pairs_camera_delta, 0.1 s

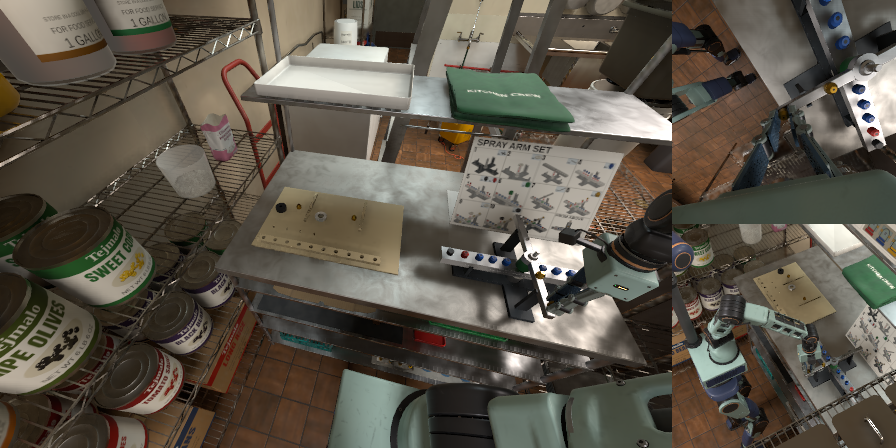R 495 175 553, 0 66 75, 48 -65 58, 17. Base. Camera 678, 0 -66 -75

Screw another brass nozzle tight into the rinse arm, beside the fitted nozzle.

position x=+0 y=+2 z=+2 rotation rx=+0.0 ry=+0.4 rz=-0.3 grip=-17
